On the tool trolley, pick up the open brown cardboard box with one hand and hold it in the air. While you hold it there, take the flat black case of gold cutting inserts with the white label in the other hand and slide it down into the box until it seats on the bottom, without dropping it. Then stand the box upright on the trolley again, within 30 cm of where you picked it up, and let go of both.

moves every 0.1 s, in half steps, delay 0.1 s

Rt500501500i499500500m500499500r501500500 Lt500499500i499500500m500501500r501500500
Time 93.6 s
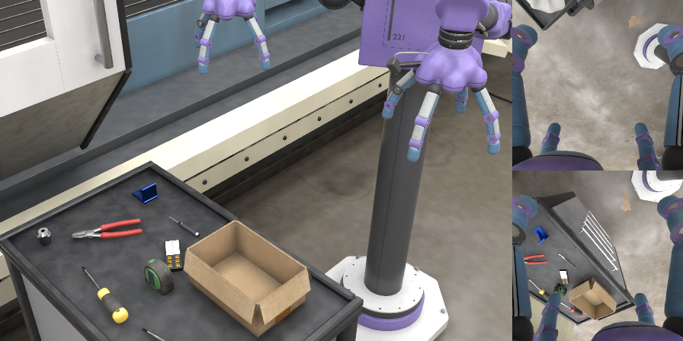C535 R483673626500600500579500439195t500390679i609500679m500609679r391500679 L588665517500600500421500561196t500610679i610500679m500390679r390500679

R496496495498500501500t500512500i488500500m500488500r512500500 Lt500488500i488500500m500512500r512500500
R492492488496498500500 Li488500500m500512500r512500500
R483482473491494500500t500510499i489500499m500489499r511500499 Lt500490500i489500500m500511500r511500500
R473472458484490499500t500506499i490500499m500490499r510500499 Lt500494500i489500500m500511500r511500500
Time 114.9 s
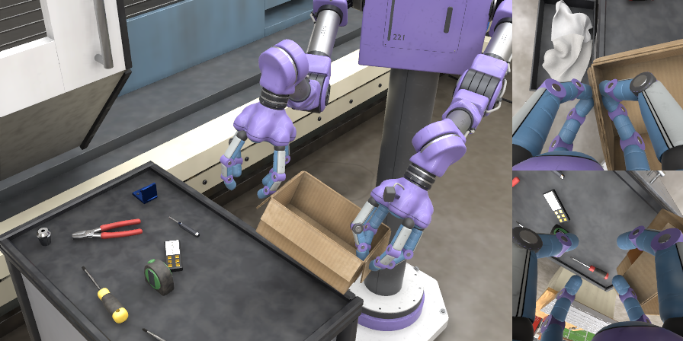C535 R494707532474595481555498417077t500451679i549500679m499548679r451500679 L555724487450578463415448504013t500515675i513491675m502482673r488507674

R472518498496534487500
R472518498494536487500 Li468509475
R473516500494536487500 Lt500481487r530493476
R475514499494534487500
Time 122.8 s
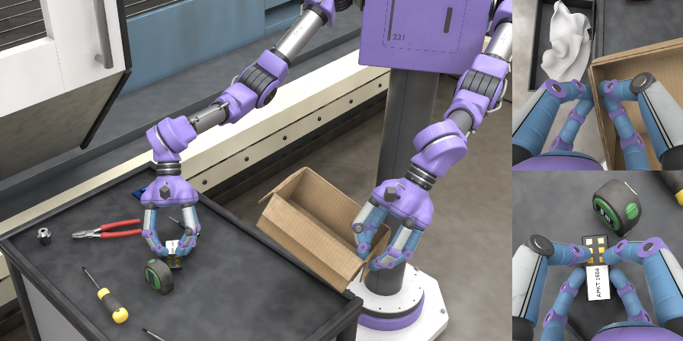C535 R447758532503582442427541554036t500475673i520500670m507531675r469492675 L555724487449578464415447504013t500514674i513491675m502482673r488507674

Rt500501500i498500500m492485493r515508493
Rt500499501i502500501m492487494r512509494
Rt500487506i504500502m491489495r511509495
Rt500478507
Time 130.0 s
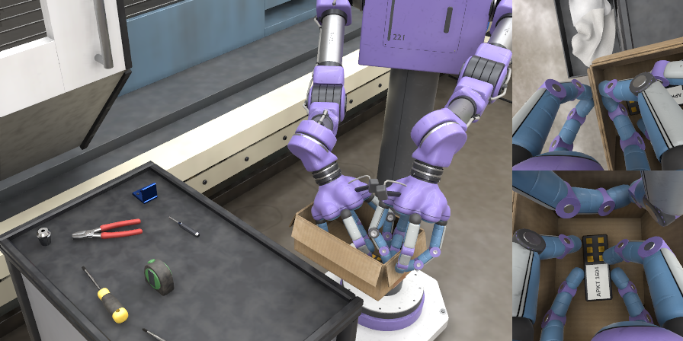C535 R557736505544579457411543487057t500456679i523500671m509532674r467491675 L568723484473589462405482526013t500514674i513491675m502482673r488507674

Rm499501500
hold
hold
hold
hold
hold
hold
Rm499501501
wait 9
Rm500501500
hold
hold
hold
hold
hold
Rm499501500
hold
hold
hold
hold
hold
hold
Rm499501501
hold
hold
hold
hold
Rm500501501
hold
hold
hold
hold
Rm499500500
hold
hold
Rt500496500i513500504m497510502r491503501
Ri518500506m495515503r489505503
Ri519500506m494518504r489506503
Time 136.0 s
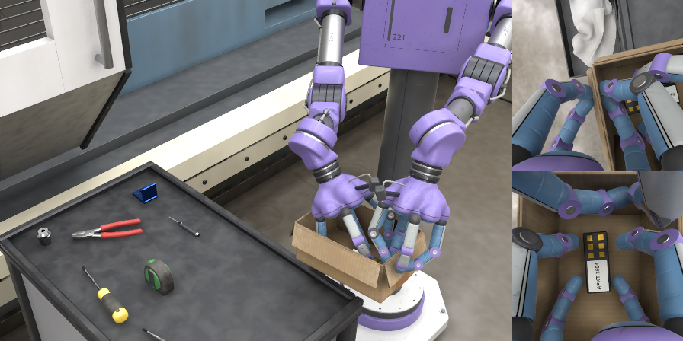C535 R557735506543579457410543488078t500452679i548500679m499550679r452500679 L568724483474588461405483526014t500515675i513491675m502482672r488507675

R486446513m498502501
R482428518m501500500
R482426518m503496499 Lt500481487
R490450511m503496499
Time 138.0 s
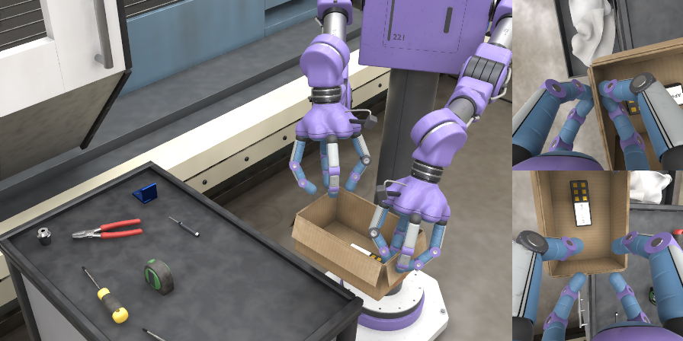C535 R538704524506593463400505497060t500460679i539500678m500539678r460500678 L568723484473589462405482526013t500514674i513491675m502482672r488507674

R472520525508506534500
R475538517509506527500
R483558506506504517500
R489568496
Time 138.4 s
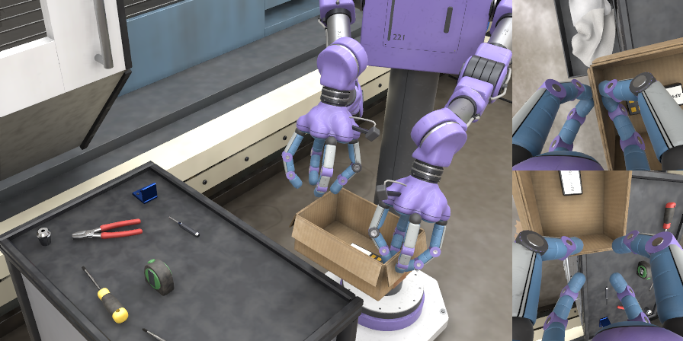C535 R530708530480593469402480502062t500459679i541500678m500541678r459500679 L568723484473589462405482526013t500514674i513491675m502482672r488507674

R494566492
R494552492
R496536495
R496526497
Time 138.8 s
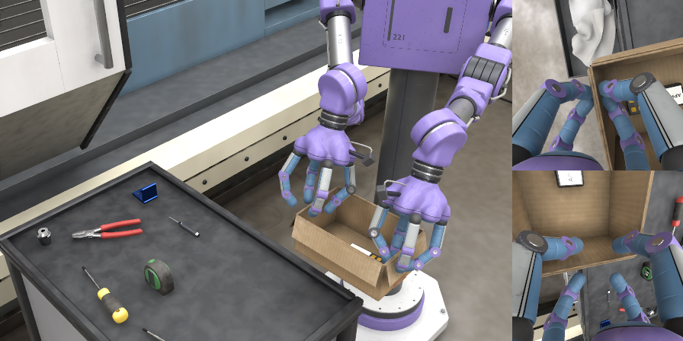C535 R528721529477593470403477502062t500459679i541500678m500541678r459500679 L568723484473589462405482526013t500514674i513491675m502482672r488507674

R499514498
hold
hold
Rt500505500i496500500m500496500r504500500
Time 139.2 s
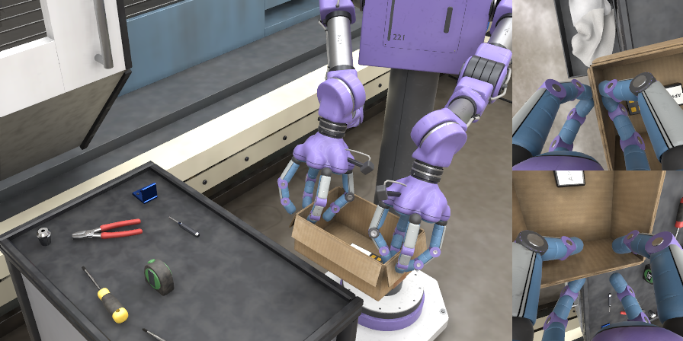C535 R528725528477593470403476502062t500459679i541500678m500541678r459500679 L568723484473589462405482526013t500514674i513491675m502482672r488507674

hold
Rt500505500r504500500
Rt500505500i496500500m500496500r504500500
Rt500505500i496500500m500496500r504500500
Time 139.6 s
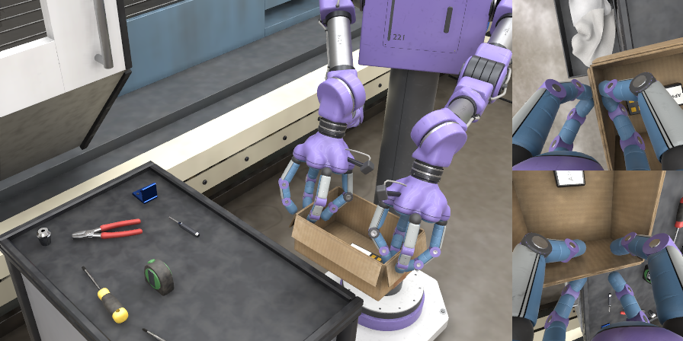C535 R528725528477593470403476502053t500464679i537500678m500537678r463500679 L568723484473589462405482526013t500514674i513491675m502482672r488507674

Rt500505500m500496500r504500500
Rt500505500i496500500m500496500r504500500
Rt500505500i496500500m500496500r504500500
Rt500505500i496500500m500496500r504500500
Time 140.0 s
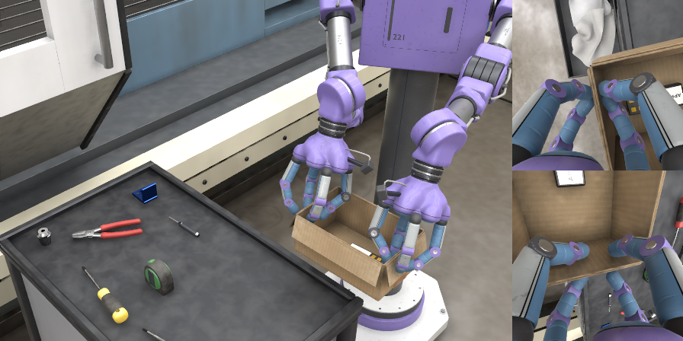C535 R528725528477593470403476502044t500470679i533500678m500533678r467500679 L568723484473589462405482526013t500514674i513491675m502482672r488507674

Rt500505500i496500500m500496500r505500500
Rt500500499i496500500m500496500r505500500
Rt500499499i496500500m500496500r500499500
Ri496500500m500496500 Lm498524483r530493476
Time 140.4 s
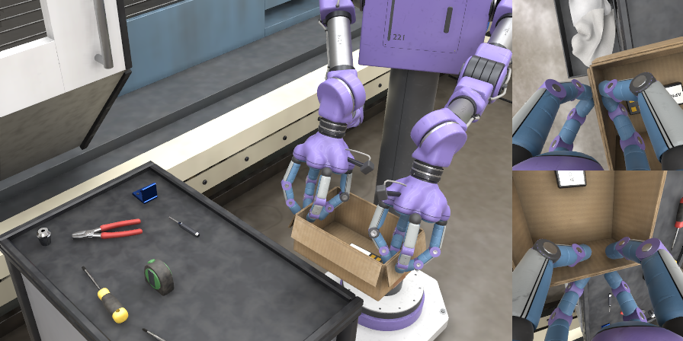C535 R528725528477593470403476502035t500473679i528500679m500528679r471500679 L568723484473589462405482526013t500514674i513491675m502482672r488507674

Ri501500500m500496500r499500499
Ri501500500m500495500
Rm500495500
Rm500495500
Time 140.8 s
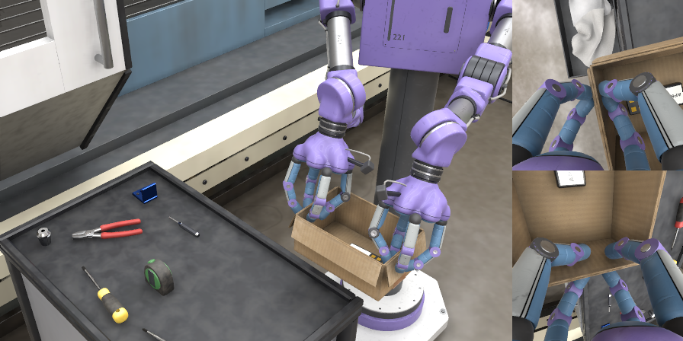C535 R528725528477593470403476502031t500473679i528500679m500523679r470500678 L568723484473589462405482526013t500514674i513491675m502482672r488507674

Rm500495500r499500500
Ri499500499m500499499
Rt500511495i484500492m501485491r515500493
Rt500522488i469501482m501471480r530500483
Rt500522487i470501482m502469479r530499483
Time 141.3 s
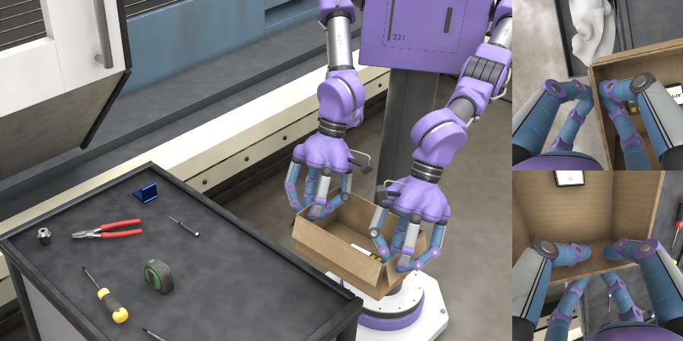C535 R528725528477593470403476502025t500474678i524498677m498519678r475502676 L568723484473589462405482526013t500514674i513491675m502482672r488507674

Rt500519489i477504487m505474483r518495490
Rt500522487i477507485m508473481r515491492
Rt500524485i473508483m509470478r518490490
Rt500527482i470508479m509466474r521489486
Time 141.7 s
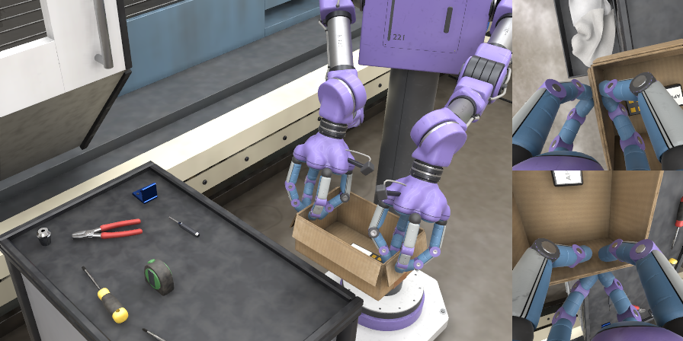C535 R528725528476593471403476503020t500475677i520495675m495516676r483506672 L568723484473589462405482526013t500514675i513491675m502482672r488507674

Ri470509479m510466474r521488486
Rr521487487
Ri470510479r521486487 Lt500490494i483504489m499513493r517496490
Ri470511478m511467474r520485487 Lt500499500i499500500m500501500r501500500
Lt500502500i502500500m500498500r498500500
Rt500527482i470512478m513467474r520483487 Lt500504500i504500500m500496500r496500500
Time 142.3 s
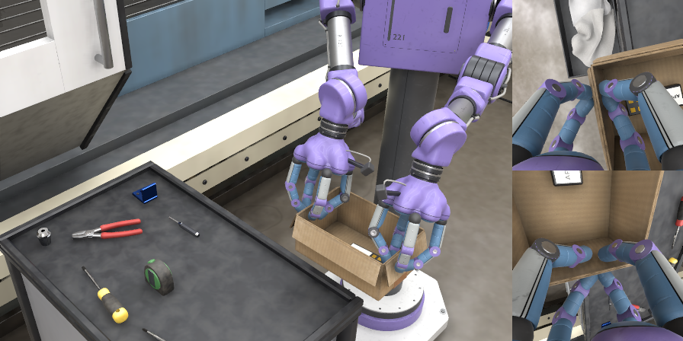C535 R528725528476593471403476503020t500476677i519495675m495515676r483506673 L568723484473589462405482526014t500515675i513491676m502482673r488507675

R500498500497498499500 Lt500516501i520504501m500482503r480497501
Rt500527482i469513478r519481487 Lt500520502i525504502m499478504r471495502
Lt500518503i527508503m499483505r471492503
Rt500522486i470505478m505467474r527494481 L500500500t500512502i516506502m499493503r486495502
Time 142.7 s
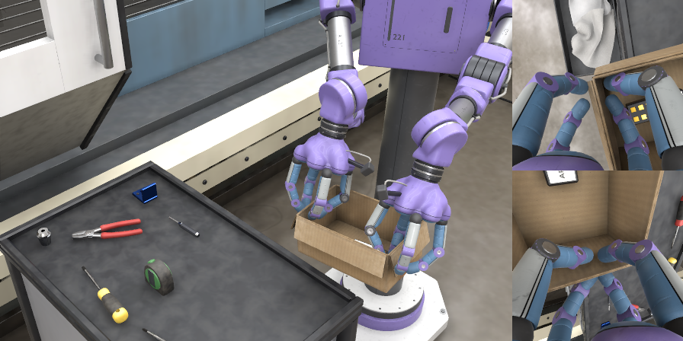C535 R528725528475592471403475503017t500478676i519495675m495515676r482506673 L568723484473589463405482526035t500526676i524492676m502471675r476506676

Lt500509502i505504501m499498502r498498501
R503498501 Lt500507502r503500501
L500496500t500505501i498501500
L501486502t500504501
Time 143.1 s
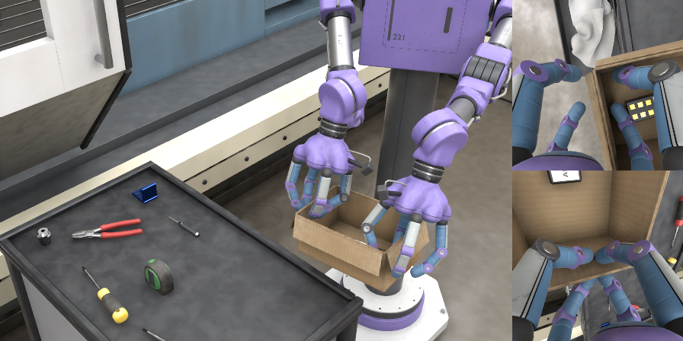C535 R528725528476592470403475503017t500478676i516494673m494515676r482506673 L568723484473589463405482526062t500541678i543499679m500459679r457500678

L504468505
L507448510
Ri475507481 L510430511t500501500
L511414514t500499500
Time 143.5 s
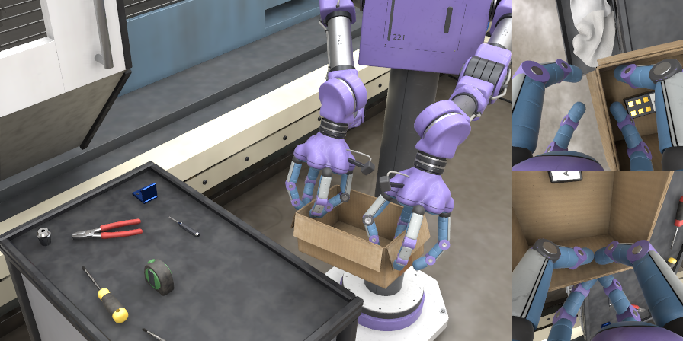C535 R528725528476592470403476503017t500479675i514493672m493515676r482506673 L569719484473589462405482526066t500544679i542500678m500459679r459500679

R496500500 L515404517
R487500500 L518402523t500497499i497500499m500503499r504499499
R473502500499500498500 L518410523t500494498i492500498m500508498r509499497
R455504499499502498500t500519488i474514482m498468475r521488485 L517420521t500498500i500500501m500499500r499500500
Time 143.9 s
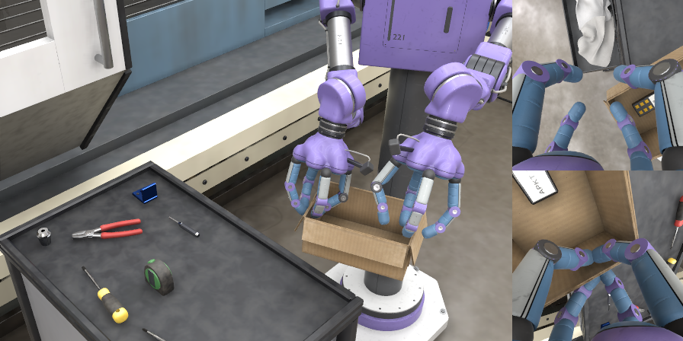C535 R527725528476592470403475503013t500481674i514488672m498514675r485510672 L571701488472588462405481526065t500544679i542500678m500459679r459501679

R437506499499504498500t500520488i474515482r519488487 L513438518i502500501
R420508499501506497500i474516482m496468476r521490485 L511460513
R408510498501506497500 L505480506
R402512499499506498500i474516481m496467475r523489484
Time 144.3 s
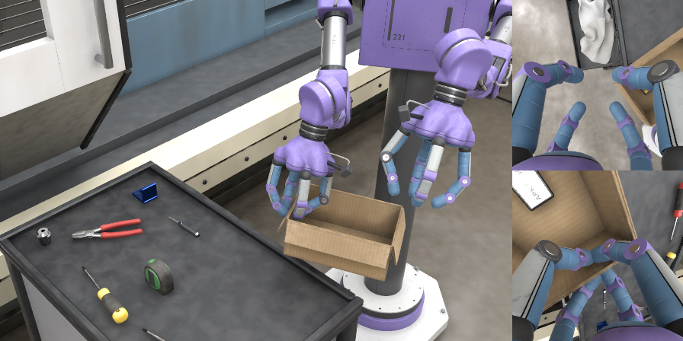C535 R515726528475593471403476505012t500482674i513487672m500514675r487511671 L575685492472588462405481526062t500541679i540500679m500460678r459500679

R402512499499506498500 L500498500
R402510499499508498500m495466474
R402510499499508498500
R403510498499506498500
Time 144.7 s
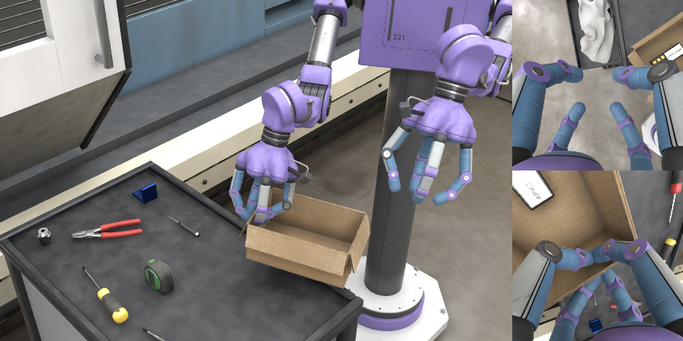C535 R496729528475593473403476509012t500482674i513488672m500514675r487511671 L575684492473589462405482526063t500541679i541500679m500459678r459500679

R413508500500504500500t501520487i473517481m494466474
R427506500498504501500
R446504499
R466502499497502499500
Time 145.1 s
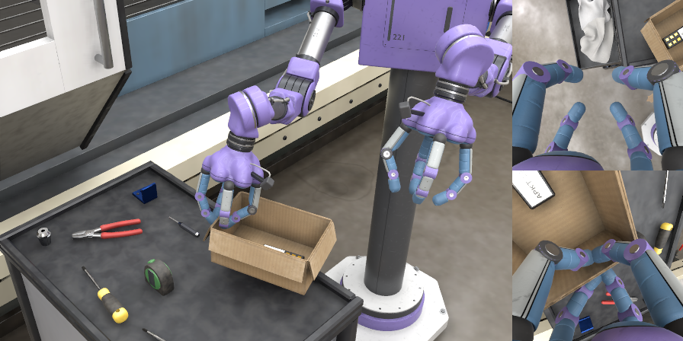C535 R475731527474593475404477513012t500482675i513488672m500514676r487511671 L575684492473589463405482526063t500541679i541500679m500459678r459500679

R482502500t501520487i474518480m493466473
Rt501519487
Rt501519488i474518481
Rt501519488m492466473
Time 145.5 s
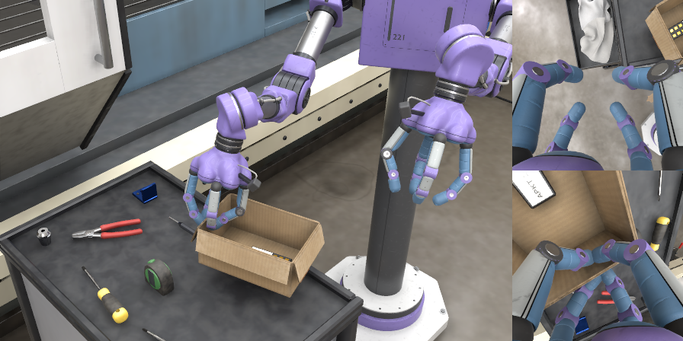C535 R470732527474593474404477515012t500482675i513488672m499514676r487511671 L575684492473589463405482526063t500541679i541500679m500459678r459500679

Rt502519488
Rt502519488i474519481
R502500499501504497500t502519488
R502502499501508497500t502519488m491465473
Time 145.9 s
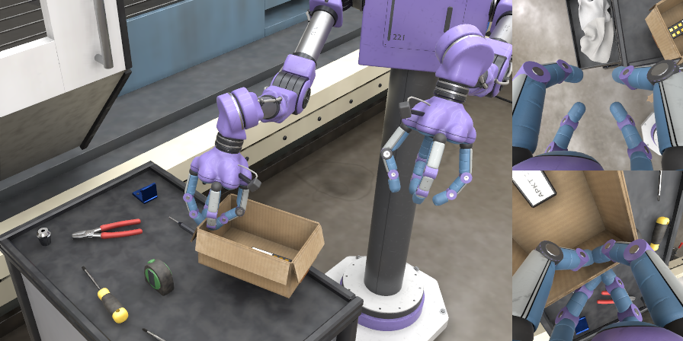C535 R470732527473593474404476515012t500483675i513488672m499514676r487511671 L575684492473589463405482526063t500541679i541500679m500459678r459500679

R502506499501512497500t502519488
R502510499501518497500t502519488
R503512496500524496500t502518488m491465472
R505514496500528496500t502518488i475519481
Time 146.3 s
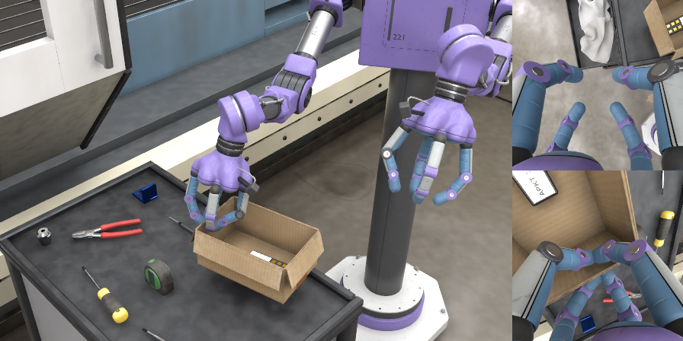C535 R471733527472593478405477523012t500483675i513489672m498514676r486511672 L575684492473589463405482526063t500541679i541500679m500459678r459500679

R503518496501528497500t502518488
R503522496501526497500t502518488
R502530499498518496500t502518488m490465472
R500538500499508498500t502518488i475520481
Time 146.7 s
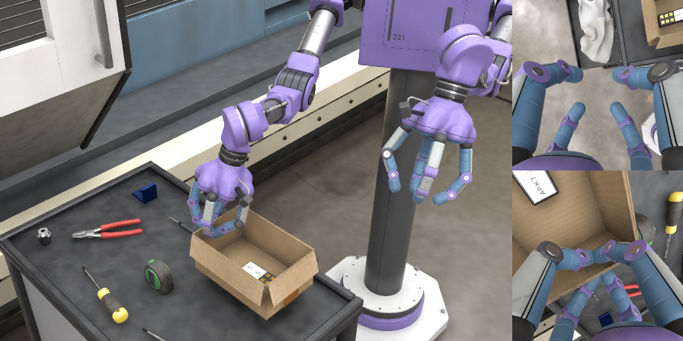C535 R471737527470594484410478539012t500483675i513489672m498514676r486511672 L575684492473589463405482526063t500541679i541500679m500459678r459500679

R500538500499502498500t502518488i473519479m501465473
R502526499t501517488m502465472
R501518502t502518488i474520480m500465473
R500514500t502518488
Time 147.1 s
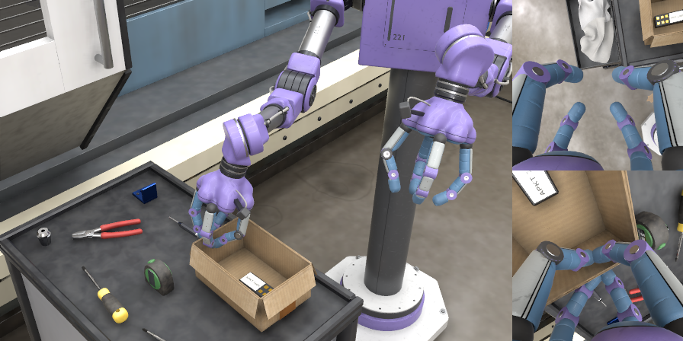C535 R471744527470594486413479544012t500483675i513489672m499514676r486511672 L575684492473589463405482526063t500541679i541500679m500459678r459500679

Rt502518488
Rt502518488
Rt502518488
R500502500t502518488i473521479
Rt502518488
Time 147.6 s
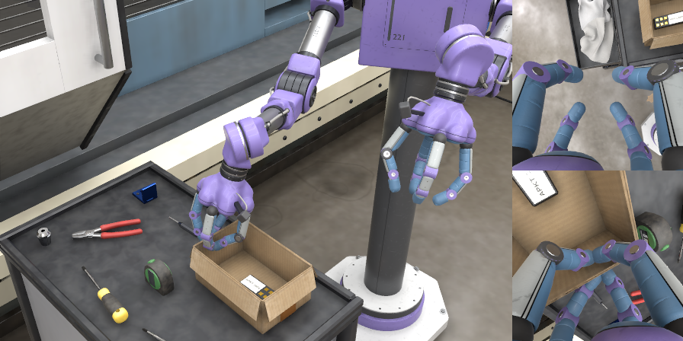C535 R471746527470594485413479544012t500483675i513489673m499514676r487511672 L575684492473589463405482526063t500541679i541500679m500459678r459500679

Rt502517488
Rt501513492i477514484m499473481r519492488
Rt500505498i492504496m500490495r507497497
Rt500499500i501500500m500501500r499500500
Rt500497500i503500500m500503500r497500500
Rt500495500i505501500m500505500r495500500 L500500500
Rt500482502i522504504m500525501r480496504
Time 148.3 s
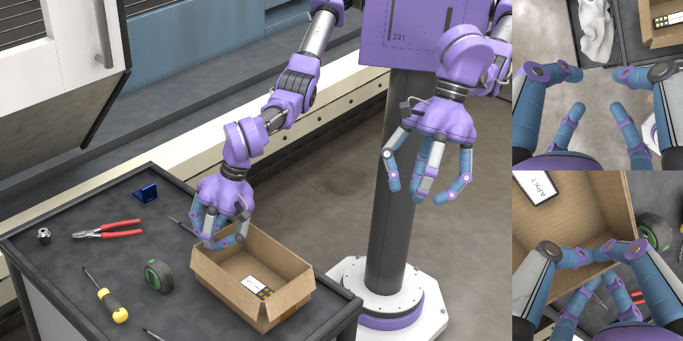C535 R472746527471594485413480544017t500480676i515488673m500516677r484511672 L575684492473589463405482526063t500541679i541500679m500459678r459500679

Rt500482502i529509505r479493505
Rt500486502i528509504r481491505
Rt500494501i511507502m500507501r489496503
Rt500497501i504506502m500502501r492495503
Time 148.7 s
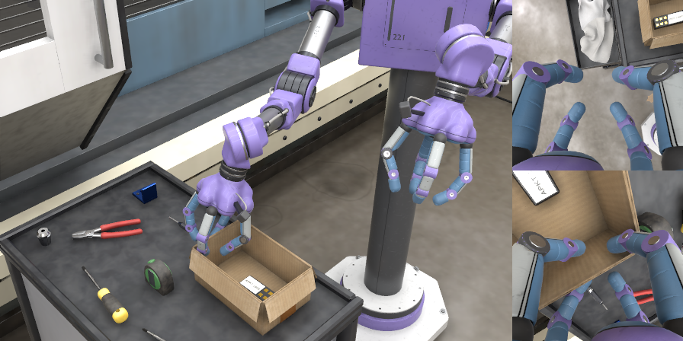C535 R471746527471594485413480544057t500462678i540495677m500539678r465505677 L575684492473589463405482526063t500541679i541500679m500459678r459500679

R500500500i500505502r494494502
R501492502i500505501
R502480504i499505501r497494501
R504458503
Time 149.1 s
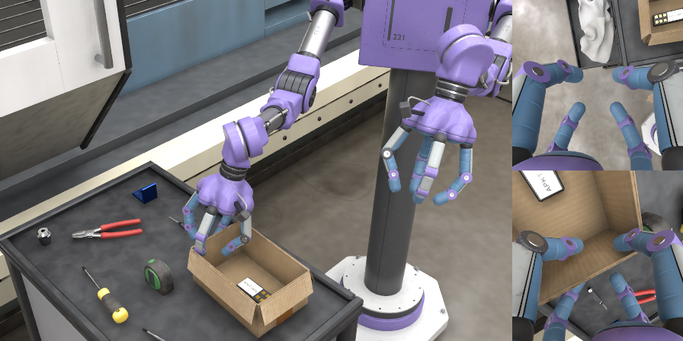C535 R471746527471594485412480544062t500459679i544500679m500541679r457501679 L575684492473589463405482526063t500541679i541500679m500459678r459500679

R504438505i498502500
R510424506i498500500r502502500
R511414510i498498499r503503499
R517406512i498497499
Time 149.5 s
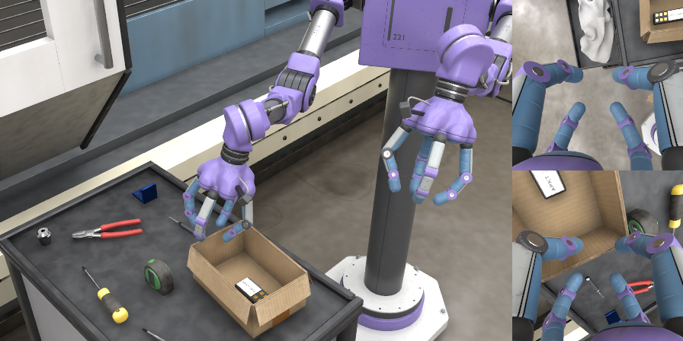C535 R472736528471594485413480544062t500459679i543503680m500541679r456497680 L575684492473589463405482526063t500541679i541500679m500459678r459500679

R519402513
R519412511
R515426508
R512450506
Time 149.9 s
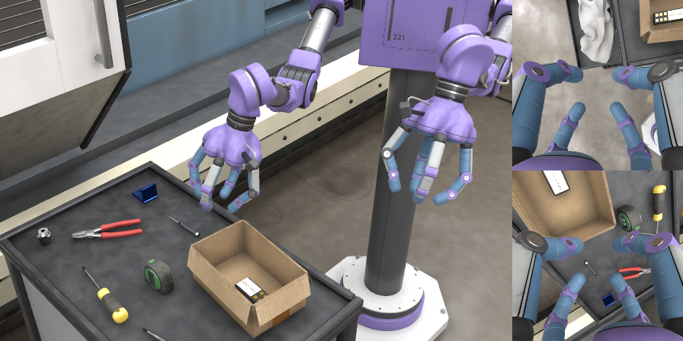C535 R476715531471594484413480544062t500459679i541500679m500541679r458500679 L575684492473589463405482526063t500541679i541500679m500459678r459500679

R508468503
R505486502
hold
hold
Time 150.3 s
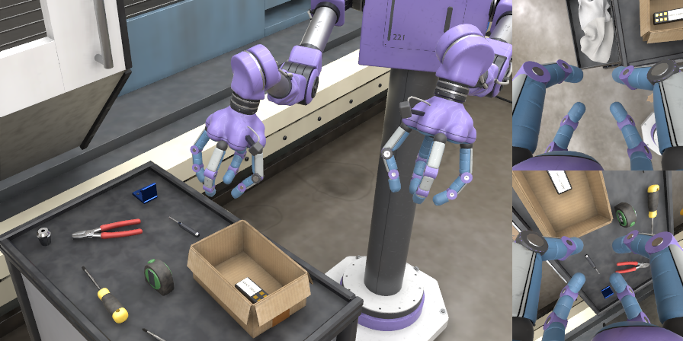C535 R478707532471594485413480544062t500459679i541500679m500541679r458500679 L575684492473589463405482526063t500541679i541500679m500459678r459500679

hold
hold
hold
hold
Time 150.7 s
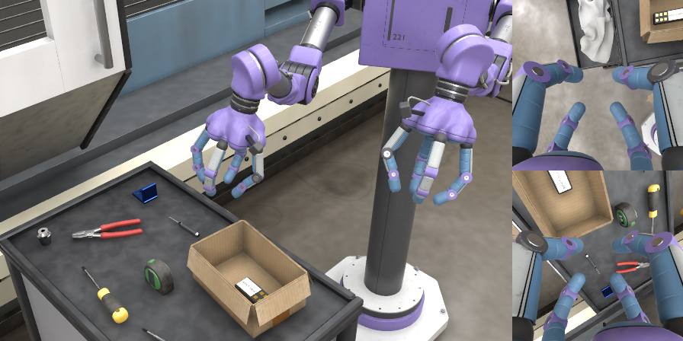C535 R478707532471594485413480544062t500459679i541500679m500541679r458500679 L575684492473589463405482526063t500541679i541500679m500459678r459500679

hold
hold
hold
hold
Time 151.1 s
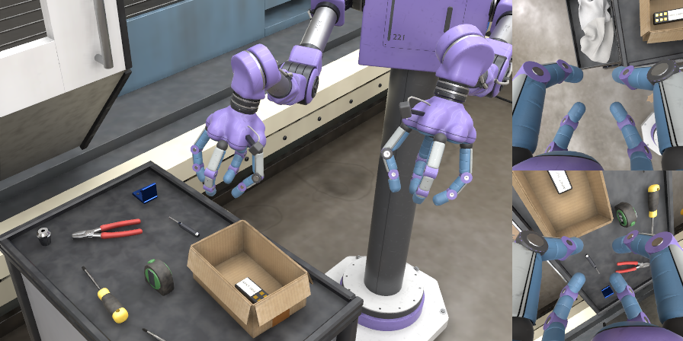C535 R478707532471594485413480544062t500459679i541500679m500541679r458500679 L575684492473589463405482526063t500541679i541500679m500459678r459500679

done
